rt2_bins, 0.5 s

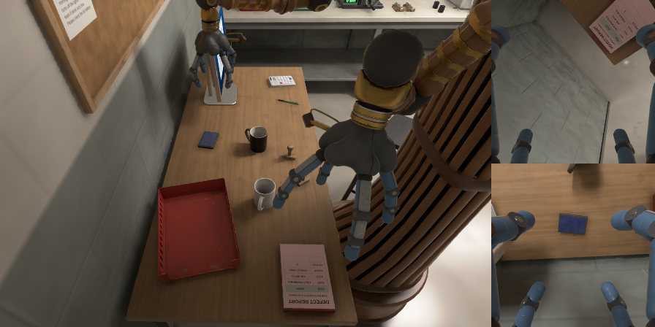R 736 -275 1082, 0 0 -100, 75 67 0, 133, tips 0 -77 179, 76 0 179, 0 76 179, -76 0 179. L 428 425 1194, 17 29 -94, 2 -96 -29, 195, tips 0 110 179, 110 0 179, 0 -110 179, -110 0 179. Camera 588 765 1670, 2 -69 -72, -100 -2 -1

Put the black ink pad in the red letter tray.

0 171 125 137 127 128 105 80 128 128 128 128 128 128 128 128 128 128 128 128 130 145 131 133 125 127 0 128 128 128 128 128 128 128 128 128 128 128 128
